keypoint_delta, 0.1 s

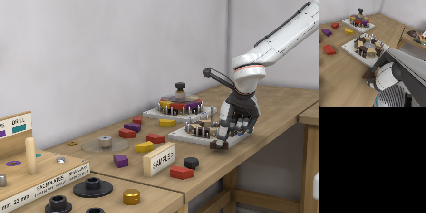R 194 464 1524, -31 95 1, 34 11 93, 11, tips 22 43 177, 22 90 178, 9 62 96, -14 57 85, -30 57 77. Base. Camera 503, 0 22 97, 100 1 0

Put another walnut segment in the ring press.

R523473544510501498499500479t501515496i502485496m500500496r500501497l500501497 B500500500
